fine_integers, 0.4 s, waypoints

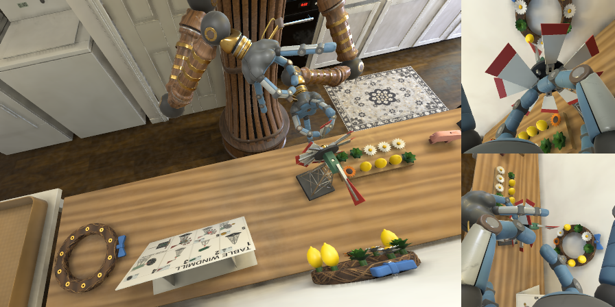R 614 -41 1265, 50 71 -49, 84 -53 11, 17, tips 0 -19 163, 146 0 158, 0 18 163, -146 0 157. L 689 66 1074, 99 8 -12, 7 -99 -10, 7, tips 0 13 164, 138 0 163, 0 -14 164, -139 0 162. Base. Camera 1043 -287 1754, -47 2 -88, 20 97 -9
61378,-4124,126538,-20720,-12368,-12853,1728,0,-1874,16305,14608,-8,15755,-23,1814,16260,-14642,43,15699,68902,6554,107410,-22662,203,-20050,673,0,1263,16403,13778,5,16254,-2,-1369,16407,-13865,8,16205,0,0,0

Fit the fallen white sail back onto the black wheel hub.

61403,-4119,126523,-20720,-12377,-12852,1807,0,-1869,16312,14611,-8,15770,-23,1778,16197,-14649,44,15692,70602,6505,107072,-22724,-353,-20091,0,0,575,15889,13784,5,16246,-11,-414,15745,-13870,8,16197,0,-7,3
